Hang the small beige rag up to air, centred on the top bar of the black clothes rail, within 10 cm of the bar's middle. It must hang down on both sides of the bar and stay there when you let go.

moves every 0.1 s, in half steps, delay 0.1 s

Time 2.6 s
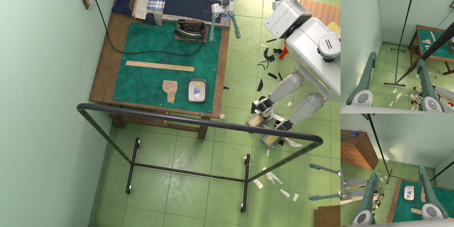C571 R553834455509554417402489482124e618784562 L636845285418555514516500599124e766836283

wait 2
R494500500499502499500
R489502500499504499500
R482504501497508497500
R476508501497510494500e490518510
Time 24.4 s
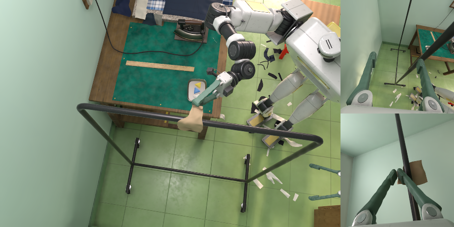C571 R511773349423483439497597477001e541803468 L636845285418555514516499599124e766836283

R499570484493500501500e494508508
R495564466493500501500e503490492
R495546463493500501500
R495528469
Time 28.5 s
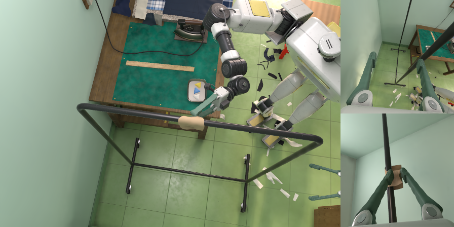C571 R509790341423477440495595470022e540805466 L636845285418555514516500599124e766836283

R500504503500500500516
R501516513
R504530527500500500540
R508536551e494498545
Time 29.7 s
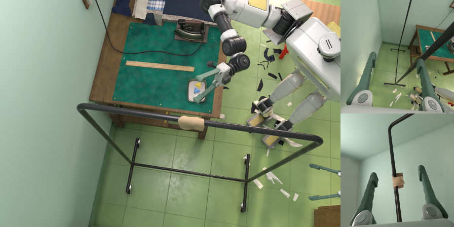C571 R515800375423477440495595470124e538812496 L636845285418555514516500599124e766836283

hold
hold
hold
hold
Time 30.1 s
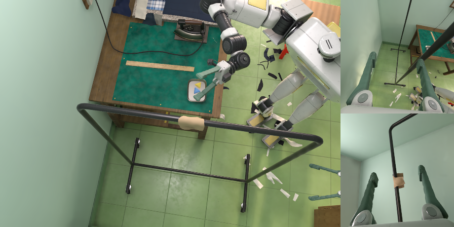C571 R515800376423477440495595470124e538814499 L636845285418555514516500599124e766835283

hold
hold
hold
hold
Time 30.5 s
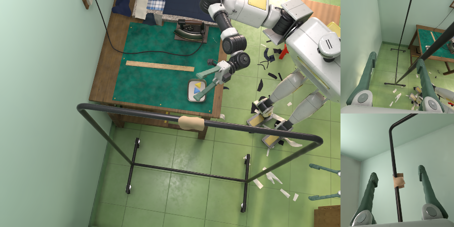C571 R515800376423477440495595470124e538814499 L636845285418555514516500599124e766835283

hold
hold
hold
hold
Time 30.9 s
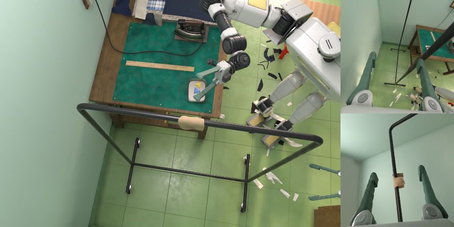C571 R515800376423477440495595470124e538814499 L636845285418555514516500599124e766835283

done
